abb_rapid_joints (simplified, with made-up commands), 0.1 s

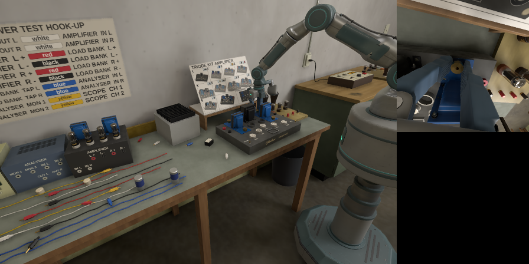R joints -1 54 87 -6 41 -150, 648 -10 56, -2 -6 -100, -42 -91 7, 23. Torso joints 253. Base. Camera 108 1128 589, 61 -63 -49, -74 -67 -7
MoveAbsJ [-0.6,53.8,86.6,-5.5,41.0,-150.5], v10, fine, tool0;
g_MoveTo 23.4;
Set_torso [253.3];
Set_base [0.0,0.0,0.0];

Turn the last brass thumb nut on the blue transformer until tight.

MoveAbsJ [-0.6,54.1,85.8,-4.0,42.7,-126.6], v60, fine, tool0;
g_MoveTo 12.2;
Set_base [0.0,-0.1,0.0];
